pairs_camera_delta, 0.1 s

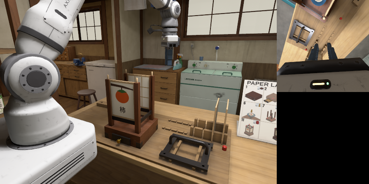R 141 -139 794, 2 95 30, -11 -30 95, 26. Base. Camera 482, -2 -95 -30

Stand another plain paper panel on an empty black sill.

position x=+60 y=+25 z=-12 rotation rx=+0.1 ry=-12.2 rz=-4.4
